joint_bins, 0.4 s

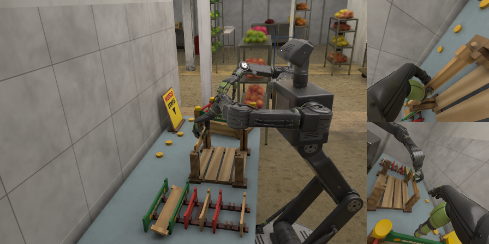R joints 90 124 -73 127 142 -57 -47, 280 -365 276, 30 28 -91, 67 62 41, 96, tips 15 -12 123, 21 106 124, 4 106 125, -13 107 122, -28 104 102. L joints 96 0 -95 93 52 -92 71, 485 -83 163, 15 31 -94, -95 30 -6, 4, tips 15 -37 124, 23 -56 126, 7 -56 126, -10 -43 56, -22 -42 51. Torso joints 429. Base. Camera 618 1231 804, -3 -92 -39, -100 7 -7

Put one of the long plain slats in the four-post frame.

128 128 128 128 128 128 128 255 128 128 128 128 128 128 128 128 128 128 128 128 128 128 128 109 125 107 124 109 142 142 0 128 128 128 128 128 128 128 128 128 128 128 128 128 128 128 128 128 128 128
